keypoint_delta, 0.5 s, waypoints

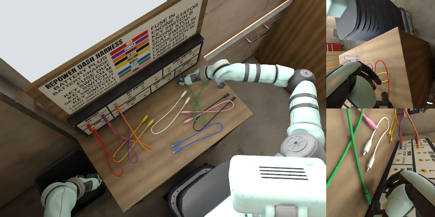R 94 1047 483, -27 80 54, -89 0 -45, 12, tips 14 22 90, 15 57 91, 5 37 62. L -269 931 53, -38 80 46, -91 -42 -2, 10, tips 14 -23 90, 14 -56 91, 5 -36 63. Base. Camera 1075, 0 95 31, 100 0 0

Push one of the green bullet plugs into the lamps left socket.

R502512500492501497500499501t501501500i500499500m500500499 L500500500t500500500i499500500m500500500 B500500500
